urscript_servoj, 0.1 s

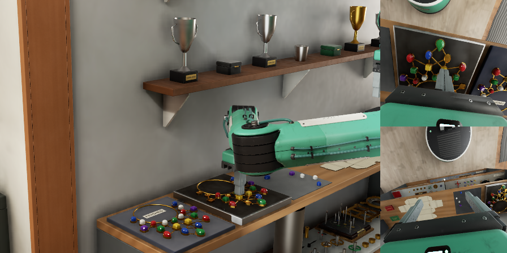R joints 111 41 -83 126 -64 98 -93, 403 -135 312, 0 0 -100, 0 100 0, 110. L joints 78 50 -86 99 81 -85 49, 600 283 50, 0 0 -100, -1 100 0, 0. Torso joints 591. Camera -387 1482 671, 68 -68 -27, -71 -71 2
servoj([1.9391, 0.7211, -1.4402, 2.1924, -1.1255, 1.7051, -1.6202]) # right
rq_move(0) # right
servoj([1.3599, 0.8770, -1.5092, 1.7195, 1.4185, -1.4864, 0.8577]) # left
rq_move(255) # left
set_torso([0.591])

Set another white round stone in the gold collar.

servoj([1.9386, 0.7222, -1.4404, 2.1942, -1.1265, 1.7042, -1.6202]) # right
servoj([1.3726, 0.8355, -1.5111, 1.7224, 1.4232, -1.5017, 0.9001]) # left
rq_move(216) # left
